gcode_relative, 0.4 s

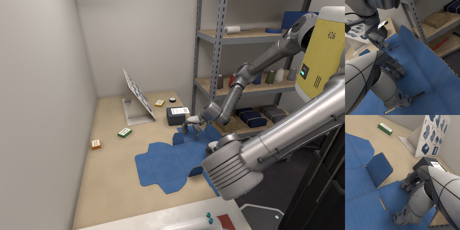R 529 -232 18, 2 1 -100, 88 -47 1, 64, tips 12 10 134, 25 91 136, 6 90 135, -12 92 131. L 373 -50 19, -5 -4 -100, -52 85 -1, 53, tips 13 -16 134, 24 -86 135, 6 -85 135, -12 -85 132. Base. Camera 441 677 700, 18 -84 -51, -98 -21 0

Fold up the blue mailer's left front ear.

T1 G91 G1 X0.7 Y-0.2 Z-2.3 A0.0 B0.0 C0.0 S64.9
T1 M100 (middle) -0.2 1.5 0.4
T2 G91 G1 X-19.3 Y11.8 Z62.6 A0.6 B-0.5 C0.1 S55.7
T2 M100 (middle) -0.1 5.5 -1.2
